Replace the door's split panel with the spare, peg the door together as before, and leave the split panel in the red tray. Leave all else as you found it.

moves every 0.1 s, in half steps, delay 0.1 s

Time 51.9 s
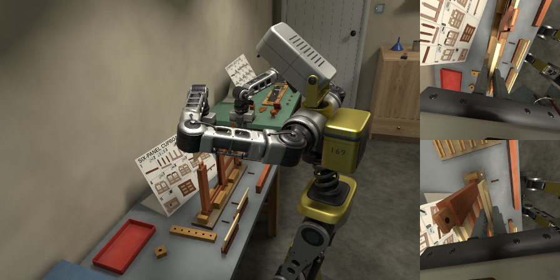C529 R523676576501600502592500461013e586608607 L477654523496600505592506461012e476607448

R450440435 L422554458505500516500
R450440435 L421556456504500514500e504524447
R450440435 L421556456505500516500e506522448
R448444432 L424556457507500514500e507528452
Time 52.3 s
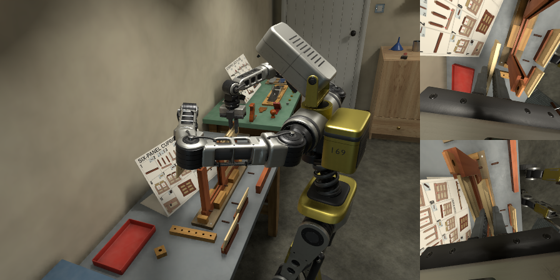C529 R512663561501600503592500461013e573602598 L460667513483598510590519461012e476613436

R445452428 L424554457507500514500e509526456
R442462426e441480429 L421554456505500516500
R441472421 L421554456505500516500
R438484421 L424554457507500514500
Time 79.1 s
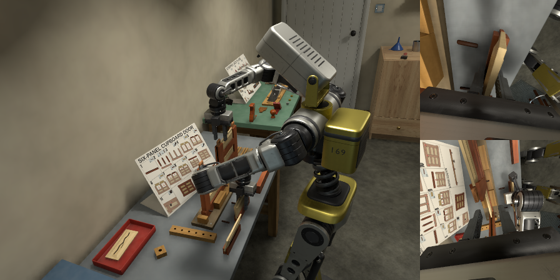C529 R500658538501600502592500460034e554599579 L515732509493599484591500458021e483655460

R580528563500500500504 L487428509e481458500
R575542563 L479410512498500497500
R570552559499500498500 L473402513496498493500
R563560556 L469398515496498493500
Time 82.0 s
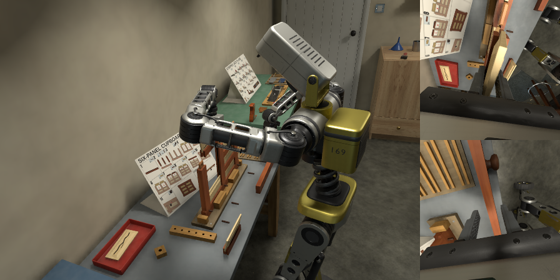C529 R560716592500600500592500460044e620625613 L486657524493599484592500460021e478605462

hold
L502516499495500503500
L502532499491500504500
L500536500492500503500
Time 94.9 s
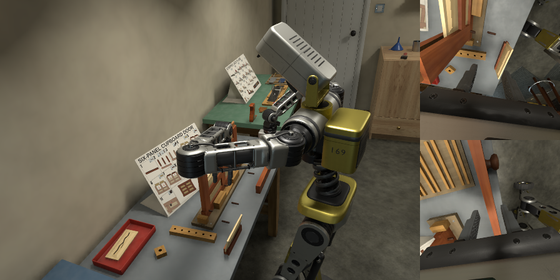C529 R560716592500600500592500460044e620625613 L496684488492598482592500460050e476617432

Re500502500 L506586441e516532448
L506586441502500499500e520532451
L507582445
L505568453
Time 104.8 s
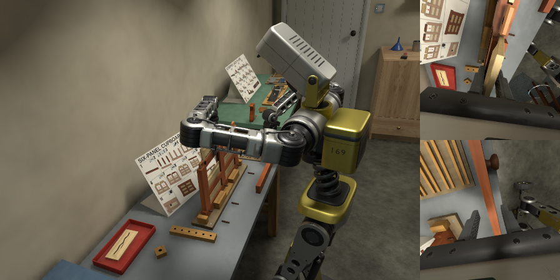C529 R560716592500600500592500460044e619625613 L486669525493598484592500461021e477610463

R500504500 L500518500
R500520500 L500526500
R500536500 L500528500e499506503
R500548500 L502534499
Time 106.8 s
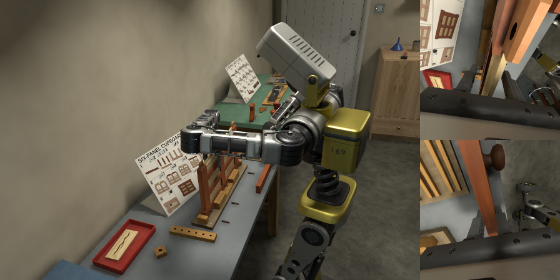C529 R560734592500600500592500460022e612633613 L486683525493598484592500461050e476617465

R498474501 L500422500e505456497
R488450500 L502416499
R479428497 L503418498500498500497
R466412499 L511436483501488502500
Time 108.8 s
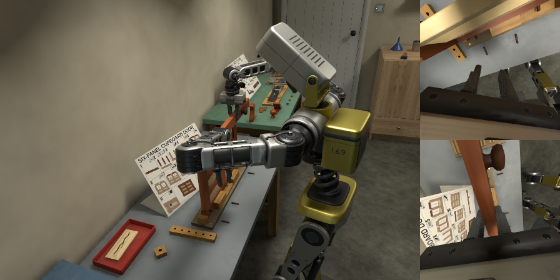C529 R514654577500600500592500460022e583600603 L498694501500600492584504554031e475619440

R443490410 L500566478506464501500
R442492409e430488441 L502566477504464502500
R446496414e435488438 L501564480504466502497
R458508432 L501556483506466501500
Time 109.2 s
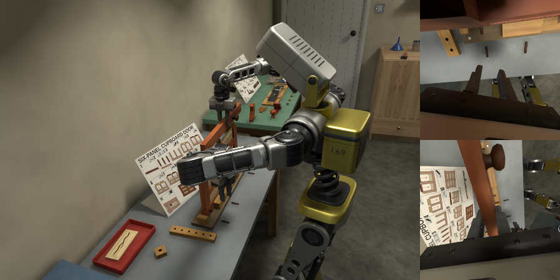C529 R501653557500600500592500460022e567597592 L499708496501600496566503575028e476627435

R472520454 L500550486506466501500
R487524477 L501556487503470501500e503522491
R497522495 L501562487503478501500
R501518502 L501560490501484502500
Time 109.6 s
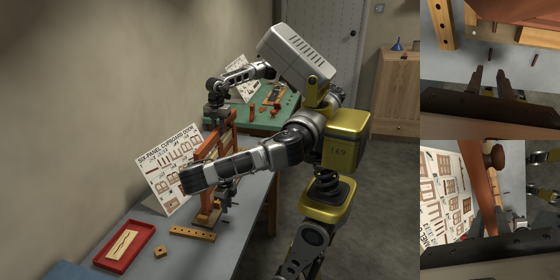C529 R496657548500600500592500460022e559598584 L499721493501600499547501588028e477633432

R501514502 L501550494501488502500
R500510500 L502530499503492501500
R500510500
L500500500500500500500
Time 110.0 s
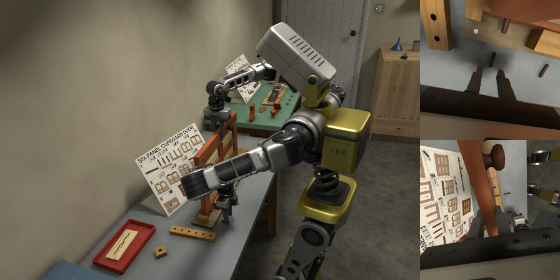C529 R496660548500600500592500460022e559600585 L499730492500600500539500592028e478639433

hold
hold
hold
R500504500
R500512500 L500502500500500500497
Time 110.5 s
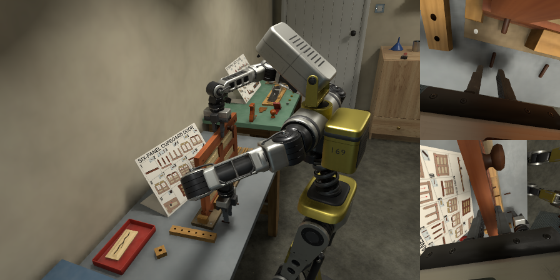C529 R496661548500600500592500460022e558600585 L499730492500600500540500592028e478639433

R501516502 L501520502
R500514500 L501538504500502500494
R500514500 L501538504
R500512500 L501528502
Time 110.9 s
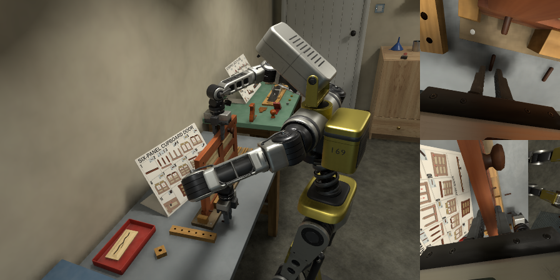C529 R496664549500600500592500460022e558602585 L499735492500600500541500591020e478641435

R502506499 L502514499
hold
hold
hold
L498500501500500500480
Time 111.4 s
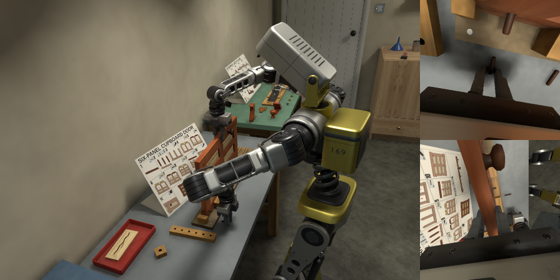C529 R496665548500600500592500460022e558603585 L499738492500600500541500591020e479643436

hold
hold
hold
L500494500
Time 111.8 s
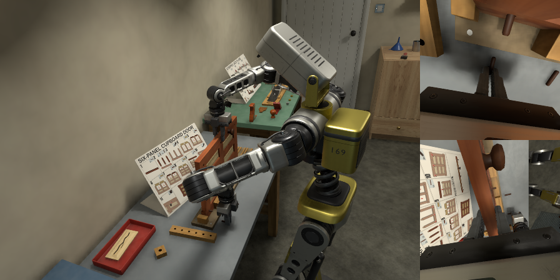C529 R496665548500600500592500460022e558603585 L499738493500600500541500591006e478643436

L502482499
L500462500e496478493
L497442502e492464488
L494424502e493456483
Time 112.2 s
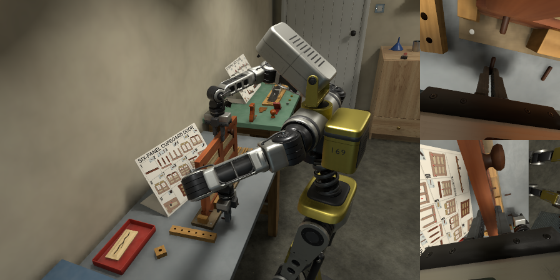C529 R496665548500600500592500460022e558603585 L499732493500600500541500591006e478641435

L492410503
L489402505
L487400506
L486402507
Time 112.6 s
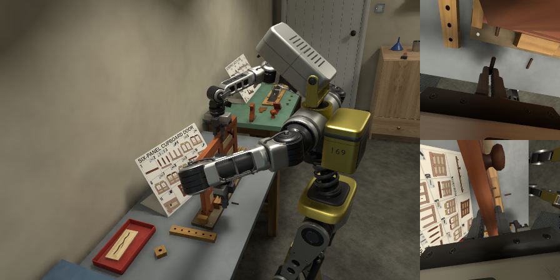C529 R496665548500600500592500460022e558603585 L497712493500600500541500591006e477631430

L483402507
Re500500500 L479402509500498500500e502452492
L478402510
L479402512
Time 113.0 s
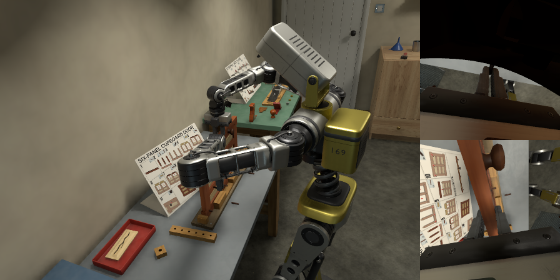C529 R496665548500600500592500460022e558603585 L493690495500600501540500592006e478621426

L478404510
L479416509
L486434507
L492458506
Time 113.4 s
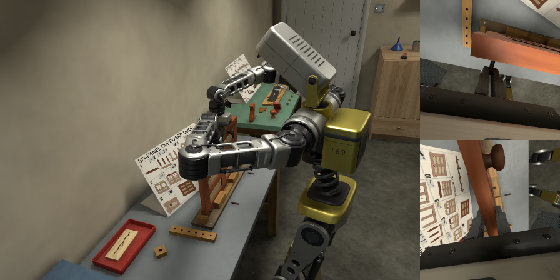C529 R496665548500600500592500460022e558603585 L489671497500600501540499592006e479614425

hold
L498498501
hold
L500500500
L498500501
L494500502498500501500
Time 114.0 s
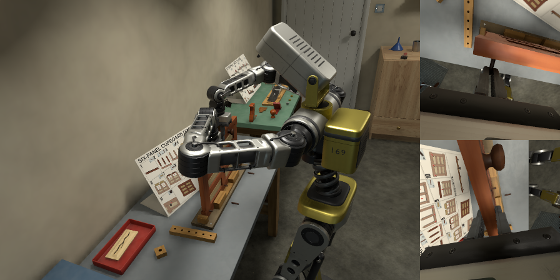C529 R496665548500600500592500460022e558603585 L488667498500600500540500592006e479612426

L491500504
L489500505
L489500505
L491500504
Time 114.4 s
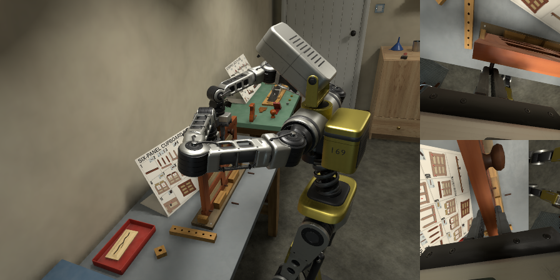C529 R496665548500600500592500460022e558603585 L486667498500600500540500592006e478612427

L491500504
L491500504
L489500505
L489500505
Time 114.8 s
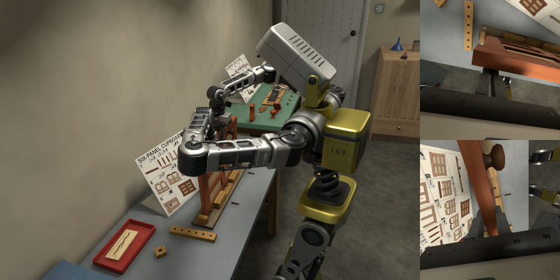C529 R496665548500600500592500460022e558603585 L484667499500600500540500592006e478612428

L491500504
L491500504
L492500503
hold
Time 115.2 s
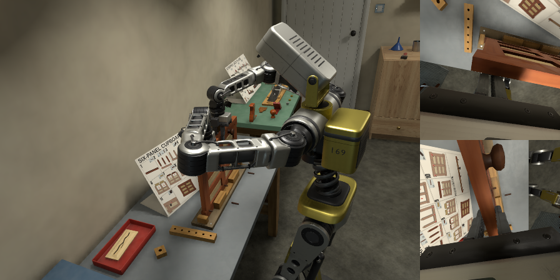C529 R496665548499600500592500460022e558603585 L482667500500600500540500592006e478612428

R500502500
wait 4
L497502499
Le502492499
hold
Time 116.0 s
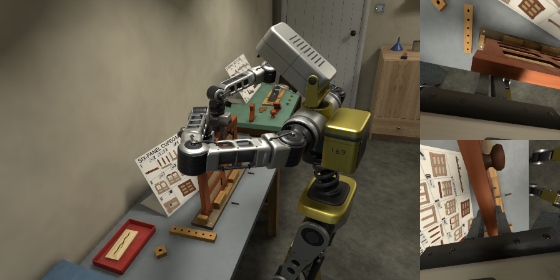C529 R496665548499600500591501460022e558603585 L481667500500600500540500592006e478612428

L498500501
hold
R500498500500500500500
hold
hold
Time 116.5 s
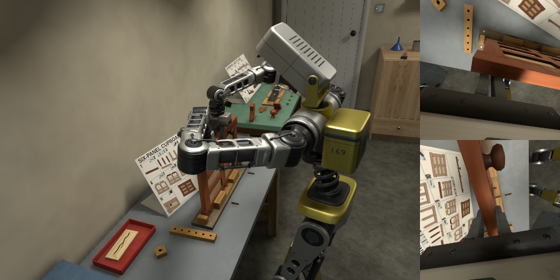C529 R496665548499600500591501459022e558603585 L481667500500600500540500592006e478611429

hold
R500500500500500500523 L500500500500500500513
hold
hold
hold
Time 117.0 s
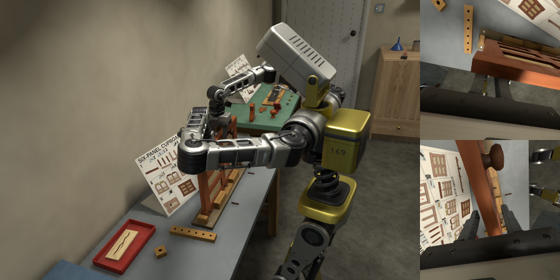C529 R496665548499600500591501459045e558603585 L481667500500600500540500592019e478611429

hold
R500490500500498500500 L508498494
R502476499 L519498490
R502460499 L527496487
R501450502 L533496488
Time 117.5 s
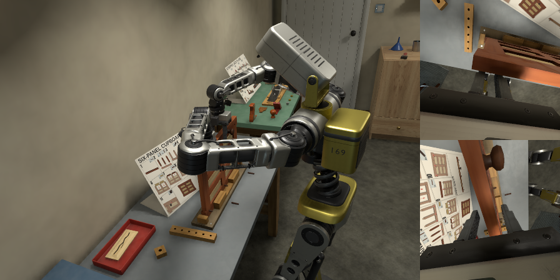C529 R496663548499600500592501460045e558602585 L483667499500600500540500592019e478611428

R510452527 L538520496
R524460554 L543550510500500500503
R533476576499498498500 L541576526
R539492589 L536588533
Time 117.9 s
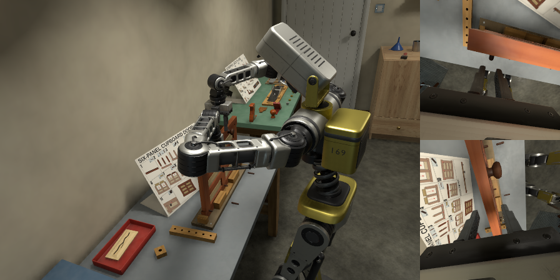C529 R499653554499600500592501460045e563598588 L491671499499600500540500592023e478613428

R540500593 L533592536e486532555
R541502591 L531592537e489534560
R538512583 L531592537502500499500e492540560
R530526571 L531592537502500499503
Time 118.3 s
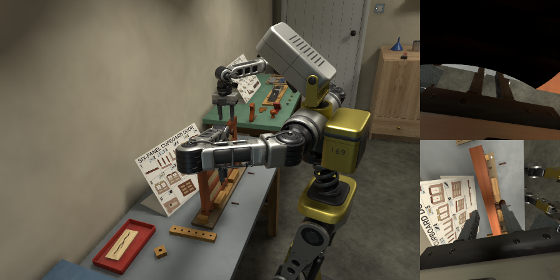C529 R507652574500600500592500461045e575599599 L498691506500600499540501592022e475620441

R517536544e524514518 L531592537
R507542514 L531592537500500500504
R500540500 L531592537
R499534498 L530590535
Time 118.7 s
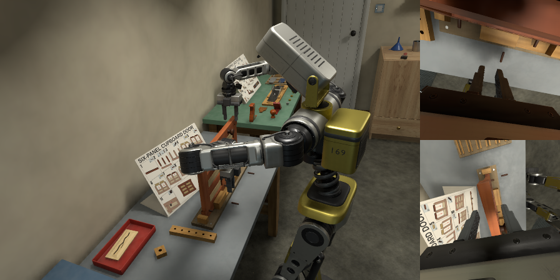C529 R512659584500600500592500461045e581602603 L505712514500600499540501592026e475631455

R500526500 L527574530
R500518500 L520556523
R500510500 L512532514
L503512505
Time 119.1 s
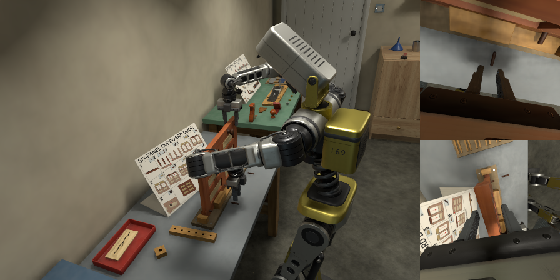C529 R511665584500600500592500461045e581605604 L511728521500600499540501592026e479643465

hold
hold
L499520498
L496540498502500499493e507516503
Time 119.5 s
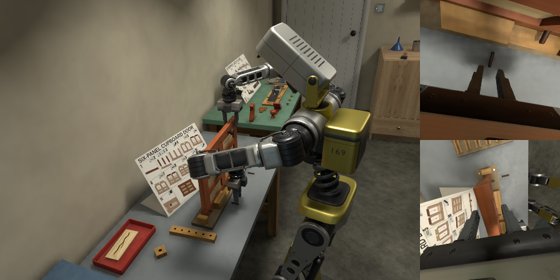C529 R511665584500600500592500461045e581605604 L511730522500600499540501592026e479644465

L499540498
L500526500
L500514500
hold
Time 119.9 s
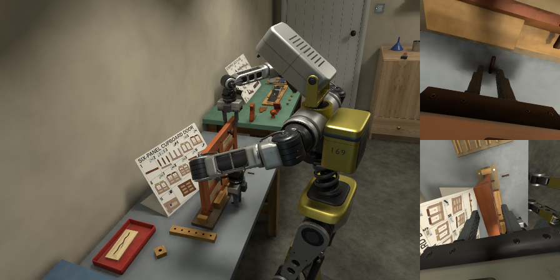C529 R511665584500600500592500461045e581605604 L511737521500600500540500592026e481647466

hold
L502498499500500500480
hold
hold
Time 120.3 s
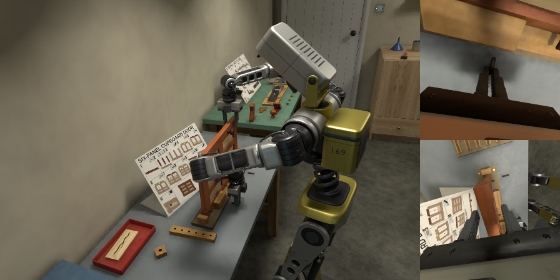C529 R511665584500600500592500461045e581605604 L511738521500600500540500592007e481647466

hold
R500500500500500500485
L498490501
R500500500500500500486 L498474501
L498450501
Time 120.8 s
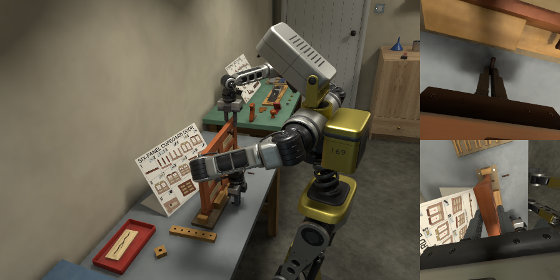C529 R511665584500600500592500461030e581605604 L511737521500600500540500592006e481647466

R500500500500500500497 L497428502
L492412503e484444494
R500500500500500500497 L492402506
L491398511
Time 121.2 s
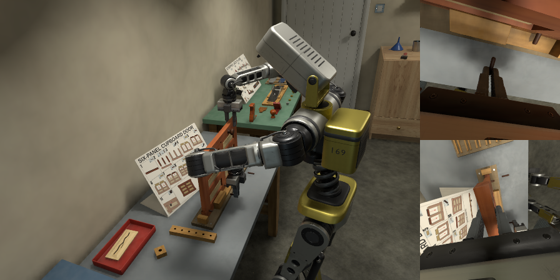C529 R511665584500600500592500461024e581605604 L510722522500600501540499592006e478639464

R500500500500500500494 L491398515
L492400524
R500500500500500500490 L492402532
R500500500500500500490e500500500 L495404539e505448526
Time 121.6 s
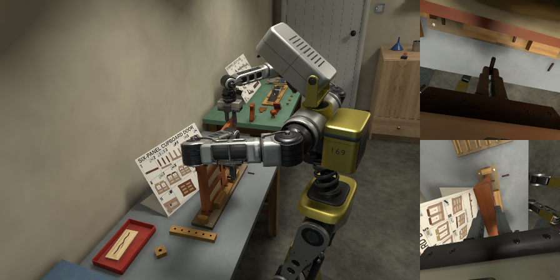C529 R511665584500600500592500461022e581605604 L508700525500600500540499592006e476627463

R502500499500500500490e499498498 L495406544e506448532
L495408547e511452531
R500500500 L495412544
L495426537
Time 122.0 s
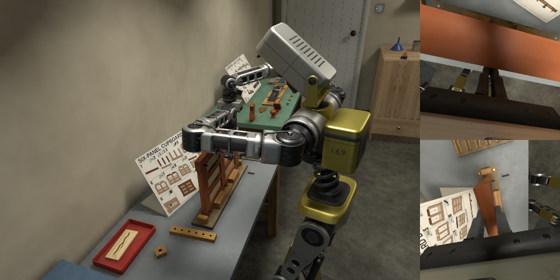C529 R512665584500600500592500460022e581605604 L507679534500600500540500592006e478616469

L497446528
L498472516
hold
hold
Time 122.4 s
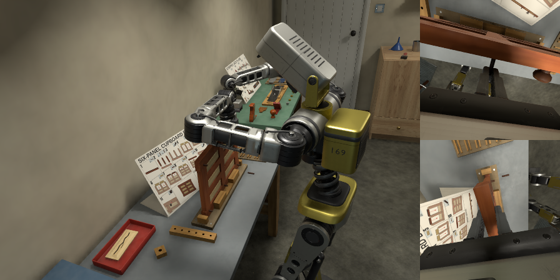C529 R511665584500600500592500460022e581605604 L506667540500600500540500592006e480611473

hold
L498500501
L494502502
L491502504
L489500505
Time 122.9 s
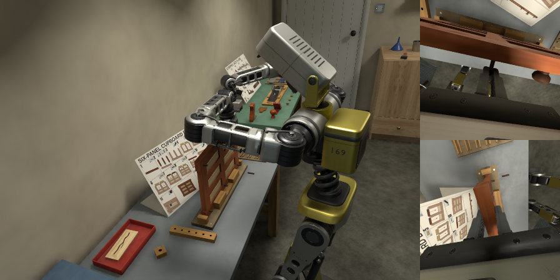C529 R511665584500600500592500460022e581605604 L505667541500600500540500592006e480611473

L489500505
L489500505
L489500505
L491500504
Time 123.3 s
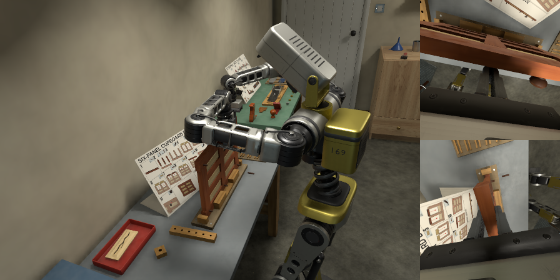C529 R511665584500600500592500460022e581605604 L503667542501600500540500592006e480611473

L491500504
L491500504
L489500505
L489500505
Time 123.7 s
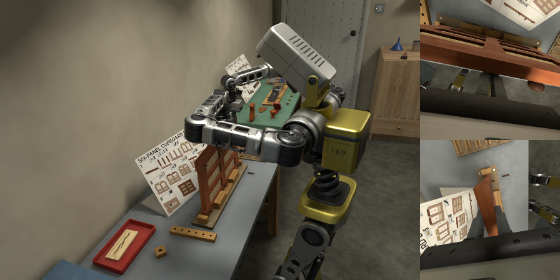C529 R511665584500600500592500460022e581605604 L501667543501600500540500592006e480611474

L492500503
hold
L497500499499498503500
hold
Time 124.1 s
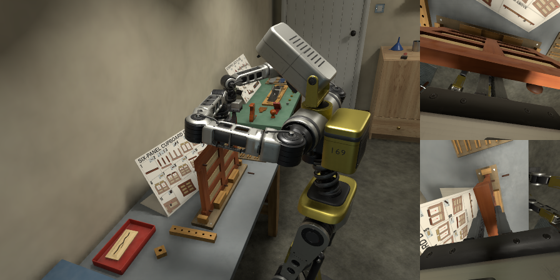C529 R511665584500600500592500460022e581605604 L500667543501600500540500592006e480612474

hold
R502500499500498500523 L497500499500500500513
hold
hold
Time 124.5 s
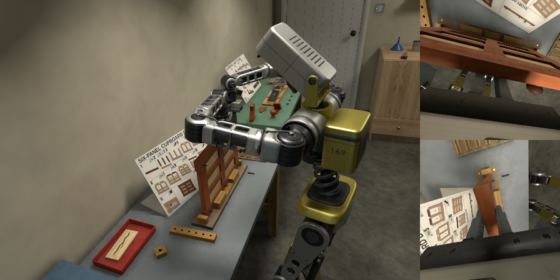C529 R512665584500600500592500460040e581605604 L499667543500600500539500592020e480612474

hold
R498492501 L506500498
R498478501 L517498493
R500462500 L527496490
